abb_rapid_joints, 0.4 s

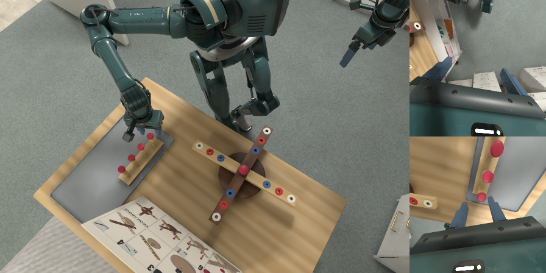R joints 88 128 -91 125 -90 87 39, 177 -522 140, 1 0 -100, -66 -75 -1, 46. L joints 110 36 -84 106 -69 102 -107, 398 124 312, 0 0 -100, 0 100 0, 110. Torso joints 380. Base. Camera 606 -571 965, -34 21 -91, 56 83 -2
T_ROB_R: MoveAbsJ [88.0,127.7,-90.5,124.9,-90.3,86.9,38.8], vmax, fine, tool0;
T_ROB_R: g_MoveTo 45.6;
T_ROB_L: MoveAbsJ [110.5,36.4,-84.0,106.0,-68.7,102.3,-107.1], vmax, fine, tool0;
T_ROB_L: g_MoveTo 110.0;
Set_torso [380.1];
Set_base [0.0,0.0,0.0];

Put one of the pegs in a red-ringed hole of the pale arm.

T_ROB_R: MoveAbsJ [87.7,129.2,-90.4,124.5,-90.1,86.7,35.4], vmax, fine, tool0;
Set_base [0.0,0.1,0.0];
